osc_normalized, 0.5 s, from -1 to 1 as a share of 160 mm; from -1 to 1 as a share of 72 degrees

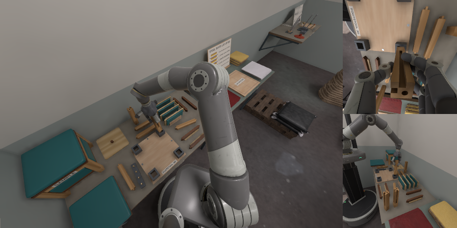R 417 445 235, 4 -17 -98, 51 85 -12, 29, tips 0 -23 176, 30 12 175, 0 29 179, -30 12 175. Base. Head 19 55. Camera 8 180 963, 55 18 -81, 32 -95 0

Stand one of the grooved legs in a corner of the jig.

[-0.023, -0.019, -0.101, -0.003, -0.015, 0.007, 0.81, 0.000, -0.018, 0.012, 0.000, 0.007, 0.004, 0.000, 0.013, 0.006, 0.000, 0.000, 0.000, 0.000, 0.000, 0.000, 0.000, 0.000]
